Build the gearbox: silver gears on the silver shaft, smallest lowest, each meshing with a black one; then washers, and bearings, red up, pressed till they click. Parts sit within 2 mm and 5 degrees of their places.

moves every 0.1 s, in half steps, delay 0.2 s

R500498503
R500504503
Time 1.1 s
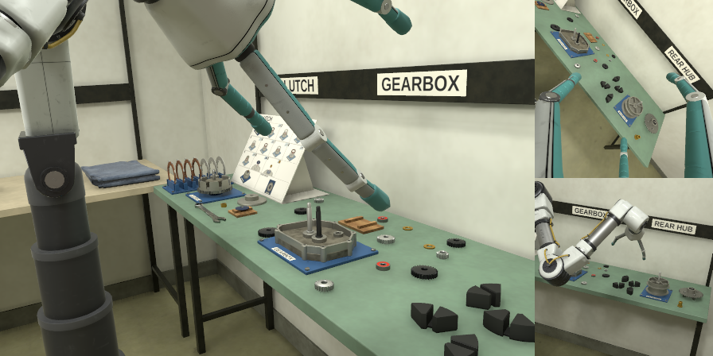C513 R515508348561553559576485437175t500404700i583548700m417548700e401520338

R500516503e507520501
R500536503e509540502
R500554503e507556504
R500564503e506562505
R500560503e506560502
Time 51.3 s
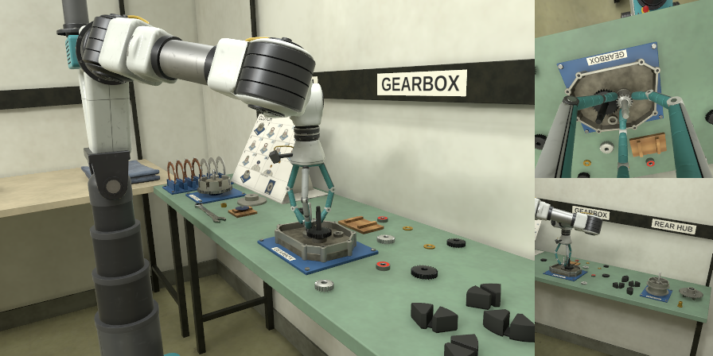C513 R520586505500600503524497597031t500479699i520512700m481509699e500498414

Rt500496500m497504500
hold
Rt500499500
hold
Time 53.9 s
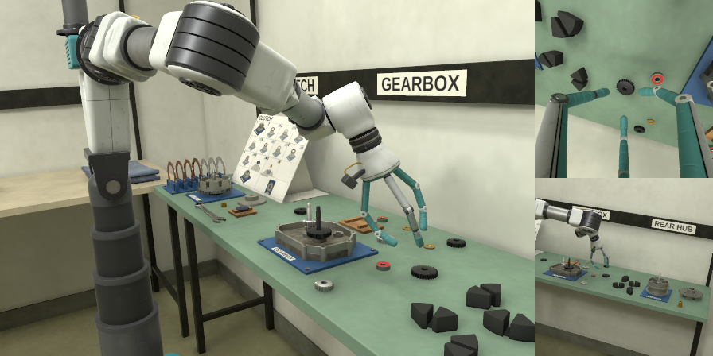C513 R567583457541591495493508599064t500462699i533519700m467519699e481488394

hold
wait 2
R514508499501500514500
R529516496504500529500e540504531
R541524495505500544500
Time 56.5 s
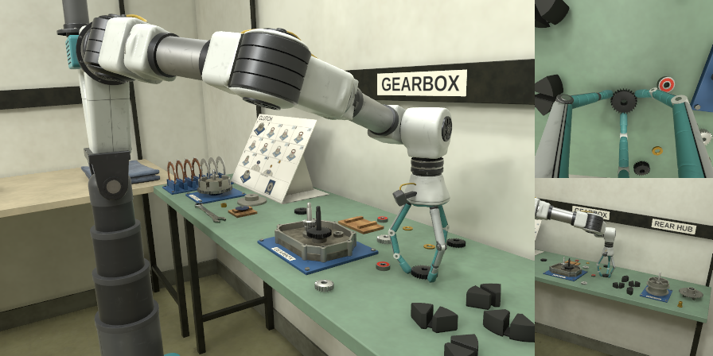C513 R574599457500600500490500600048t500470699i526515699m473515699e499495411

Rt500516496i475486492m526488492
Rm525488492
hold
hold
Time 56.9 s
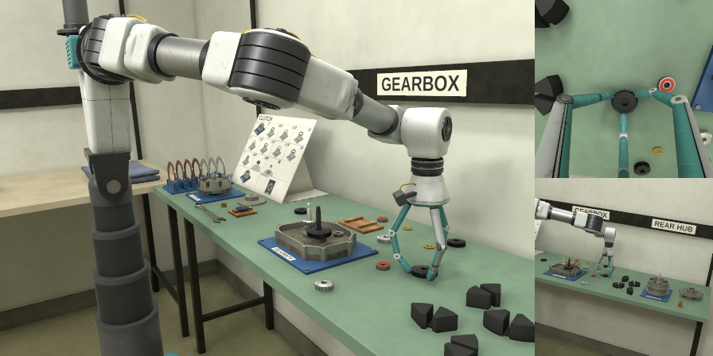C513 R574599456500600500490500600045t500473698i526515699m474514699e498495411

hold
Ri475487492m526489492
R497494503
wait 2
R497478500
R497460500
R494430500504498498500
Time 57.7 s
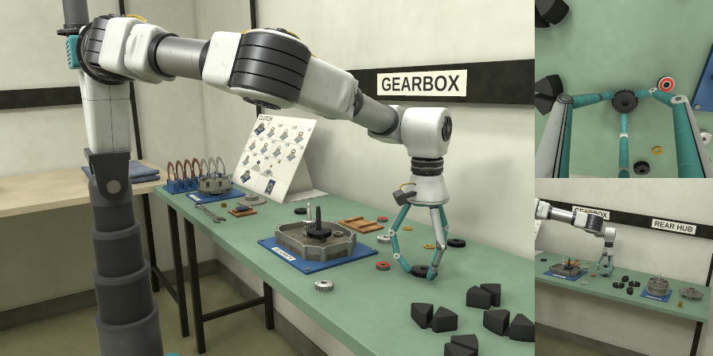C513 R574599457500600500491500600045t500473698i526515699m474515699e499495411

R490406502510496495500i474488492m526489492
R481384507520492488500
R466374516529488485500
R446378530535486480500
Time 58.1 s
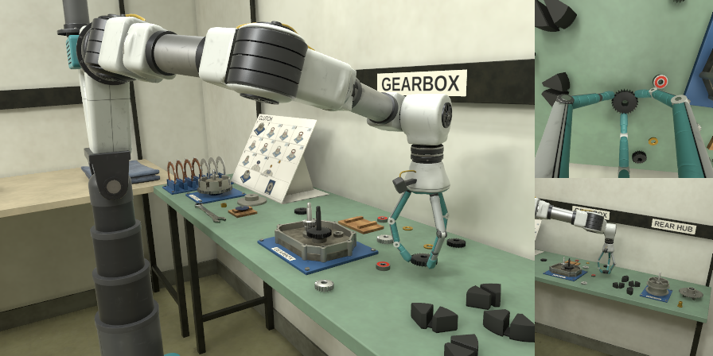C513 R573591457501600502490498599045t500473698i526515699m474515699e497493408

R426392545538482480500
R409416562532482480500
R398438574524480484500i473488492m527490492
R391462586508480491500
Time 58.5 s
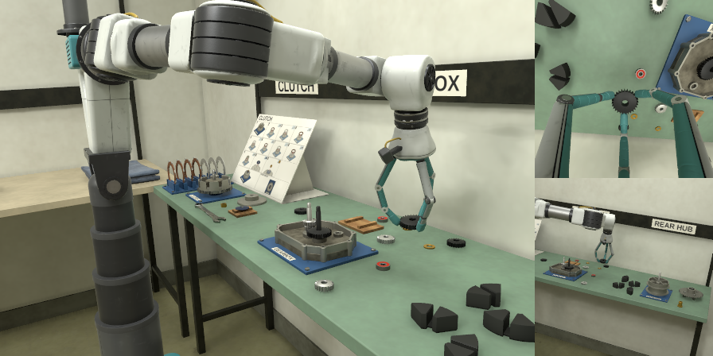C513 R567572462510598520482483597045t500474698i526515699m474515699e484486396

R389478595490480499500
R388488599474480509500
R391494602464480514500e579520556
R393498599460482516500e594522574
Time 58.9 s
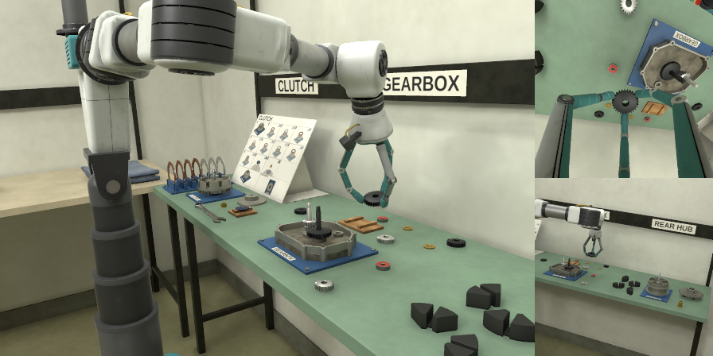C513 R551564475514595528470477592045t500474698i526515699m475516699e476483390

R399504592463484516500e595522583
R417518574471488512500t500513497i472489492e576522572
R438532552479492509500
R464528527
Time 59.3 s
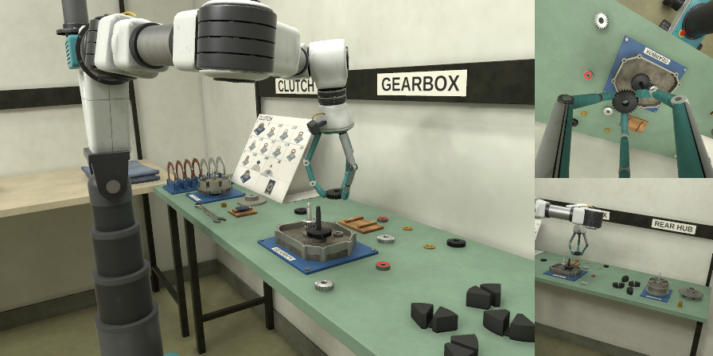C513 R533564490505599509461493592045t500474698i526516699m475516699e490486401

R483518511495498503500
hold
Ri471489491
hold
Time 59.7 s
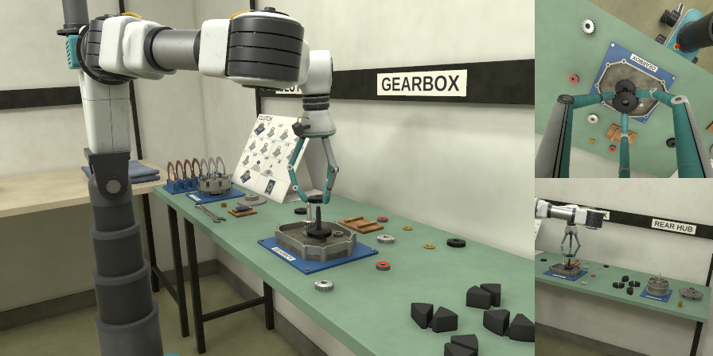C513 R525569496500600500458500591045t500474698i526516700m475516699e497489409

R496496502
R496498502
R496506499m527490491
R496516499
R496528499
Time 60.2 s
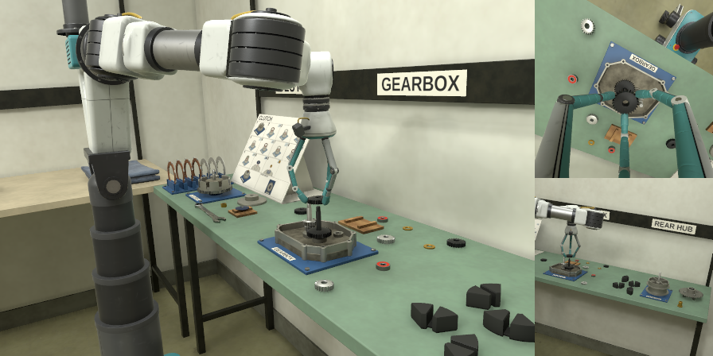C513 R525569496500600500458500591045t500475698i526516700m474516699e498490409

R497540500
R497552500
R497554500
R496546502t500511498i471490491
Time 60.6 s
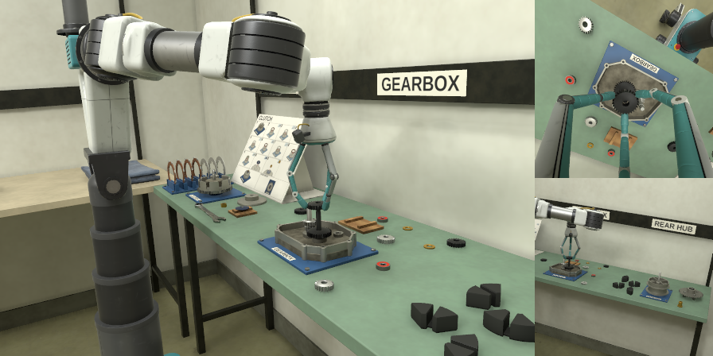C513 R525574496500600500458500591045t500475698i526516700m474517699e497491409

R497534503501498498500
R497520503501492498500
R497510503500488500500
R497502503500486500500
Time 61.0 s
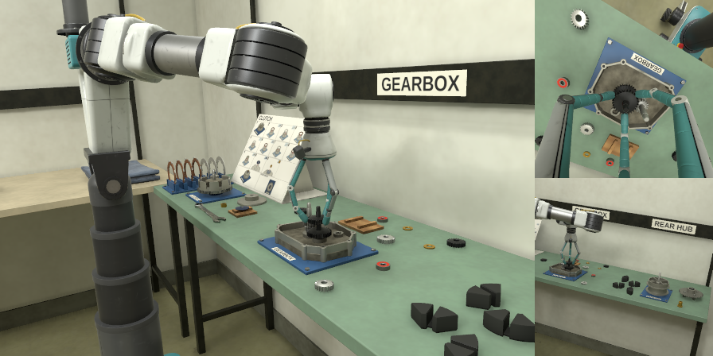C513 R525582496500600500458500591045t500474699i526516699m474516699e497494410

R497500503498484499500
R497500503498484499500
R497502503
R499504502500500500500
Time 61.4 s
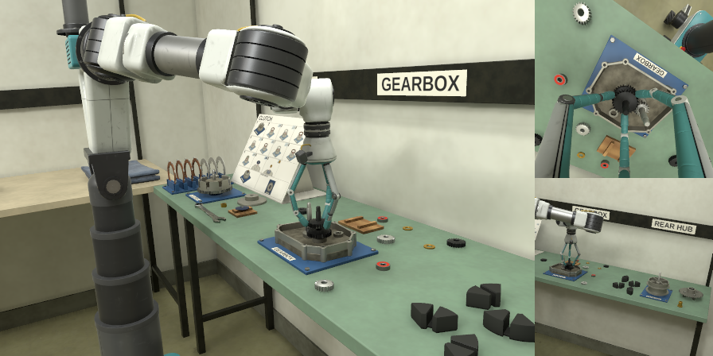C513 R525584496500600500452500587045t500474699i526516699m474516699e498494410

R497506500500508500500
R497508500500510500500
R496508502500508500500
hold
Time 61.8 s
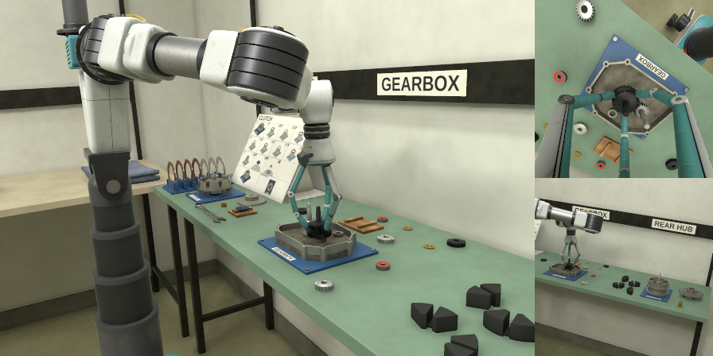C513 R525585496500600500449500586045t500474699i526516700m475516699e498495410

hold
hold
Rt500511497i470491490m528491491
Rt500509498i475491493m524492493
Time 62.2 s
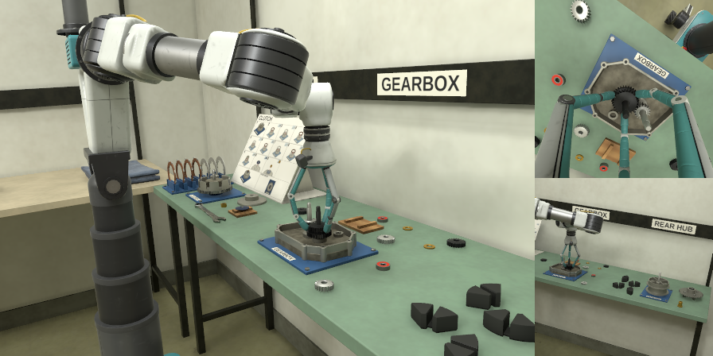C513 R525586496500600500452500588045t500474699i526516699m474516699e498495410

Rt500504499i489497498m510497498
Rt500499500i501500500m499500500
Rt500499500i501501500m499501500
Rt500499500i501501500m499501500
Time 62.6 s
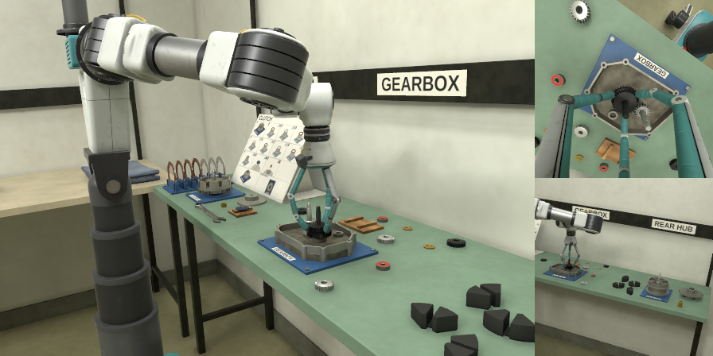C513 R525586496500600500452500588046t500474699i526516699m474516699e498495410

Rt500498500i501501500m499501500
Rt500495500i503502500m497502500
Rt500490500i506503500m494503500
Rt500492500i504502500
Rm498501500
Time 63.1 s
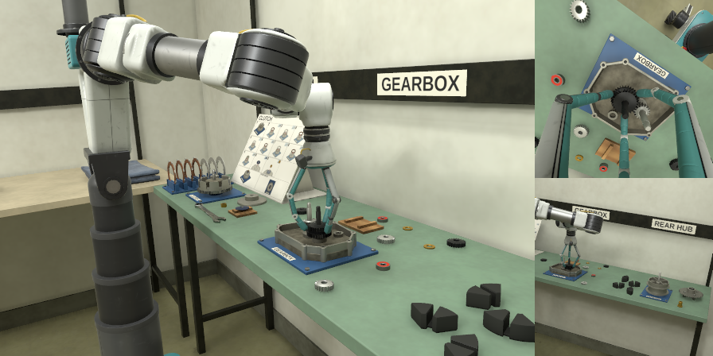C513 R525586496500600500452500588054t500468699i530518700m470518699e498495410

Rt500499501
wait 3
R499468502
R498436499
R496400492501502498500
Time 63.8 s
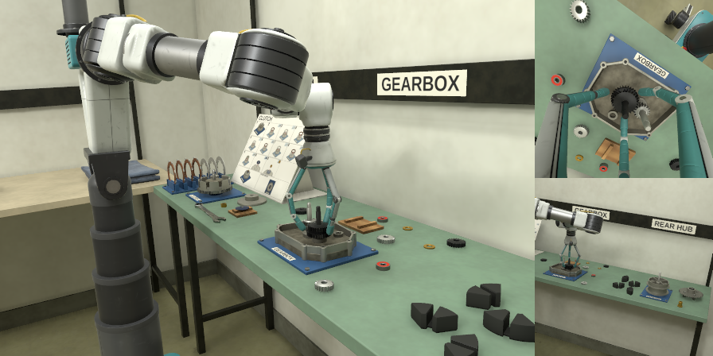C513 R525586496500600500452500588064t500462700i533520700m467520699e498495410

R492386475500506500500t500503500i498498500m502498501
R488404440500512500500t500506500i496497500m504497501
R483434405500520500500i496497500m504497500
R479466375500526500500t500502500i499499500m502499500
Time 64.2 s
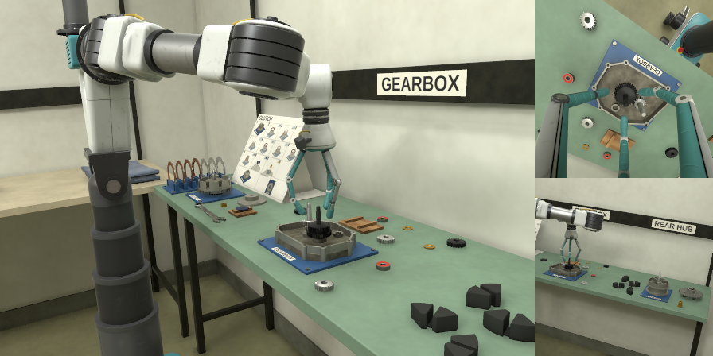C513 R525574494500600500453500588063t500462700i533519700m467519699e496491408

R477486363500530500500t500507498i492495498m508495498
R478496359504532498500t500501500i498499500m502499500
R477502360508534494500t500507498i492495498m508495498
R474512366516534487500t500497501i502501501m497502501e327452417
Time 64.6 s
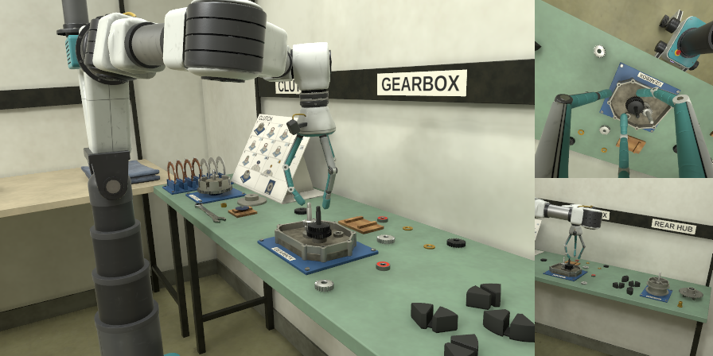C513 R522566477501600501465500594052t500468699i528516699m472516699e482485394

R474528376524532481500
R477554397529528478500t500496501
R480578415532524477500
R486590442530520480500i501501500
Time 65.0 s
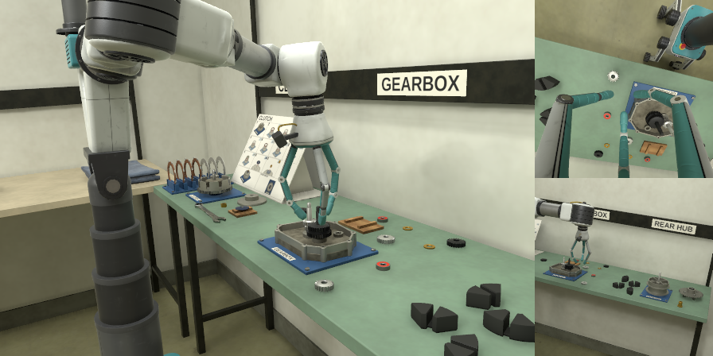C513 R519567455507599508482494598047t500469699i525514699m474515699e456477381

R491588464524516484500e444496492
R493564484515510489500
hold
hold
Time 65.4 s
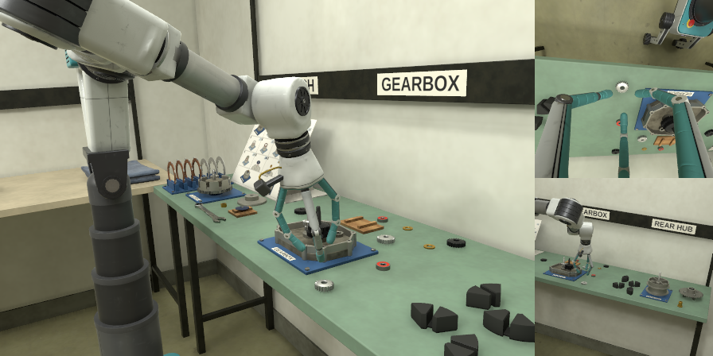C513 R518581445519595522493478597050t500468699i527516699m472516700e438472377

hold
hold
hold
hold
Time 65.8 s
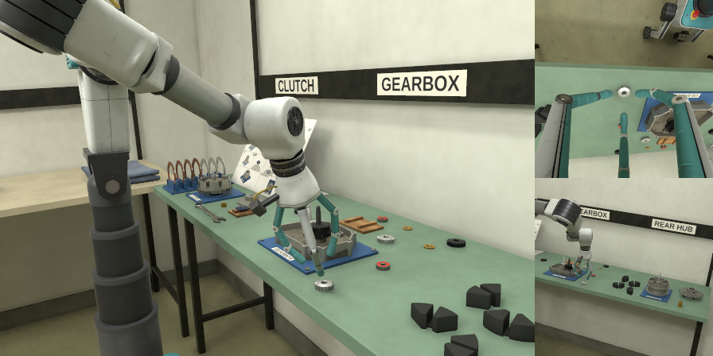C513 R518585444523594525495476597050t500468699i527516699m472516700e436473377

hold
R500500503
hold
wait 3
R505510512491500508500
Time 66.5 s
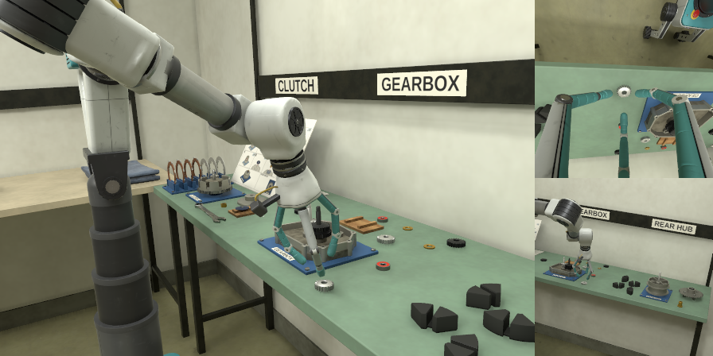C513 R518585444522594525495476597050t500468699i527516699m472516700e437473377

R513522522481500516500
R521530528474500525500
R524534528470500527500
R518538523468500528500
R513542519471500525500
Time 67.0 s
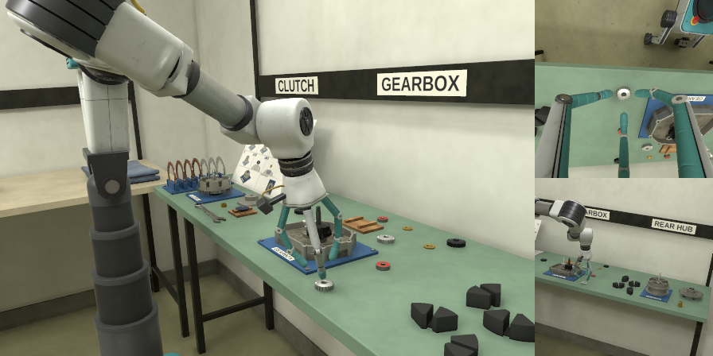C513 R520589446514598516496484599050t500468699i527516699m473516700e452477380

R507544514479500519500
R504540508
R497526503
hold
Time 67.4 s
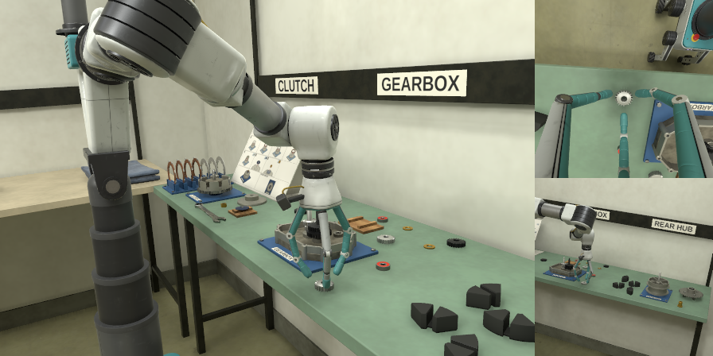C513 R521596448501600502498498600050t500468699i527516699m472516700e465482385

R496502502
Rt500503500i498499500m503498500
Rt500505500i496497500m505497500
Rt500505500
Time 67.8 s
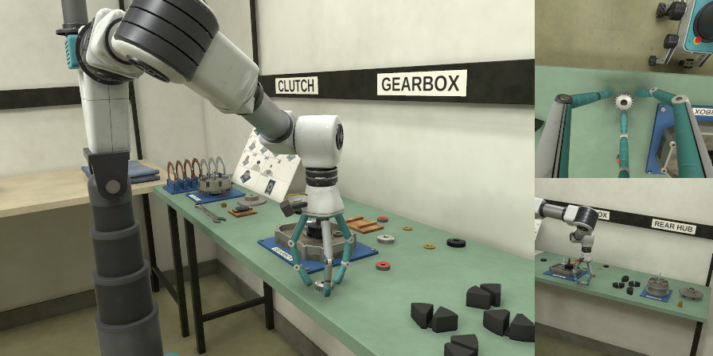C513 R521599448500600500498500600050t500468699i527516699m472516700e469483386

Rt500505500i496498500m505497500
Rt500505500i496498500m504497500
Rt500505500i496498500m504497500
Rt500501500i496498500m505497500
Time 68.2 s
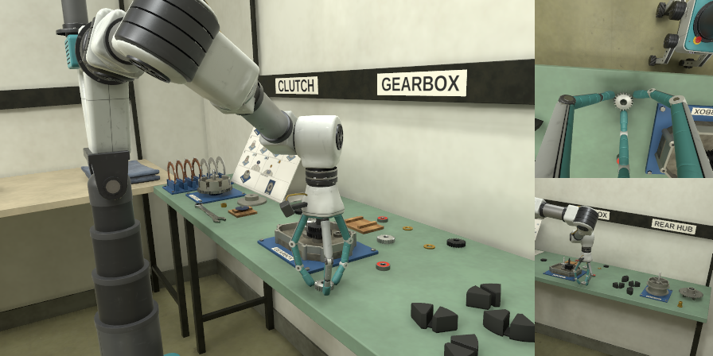C513 R521599448500600500498500600039t500474699i523513699m478513700e469483386

Rt500503499i496498499m505498499
R497498500t500508498i490494497m510494497
Rt500514496i485491495m515491494
Ri485490494m515491494
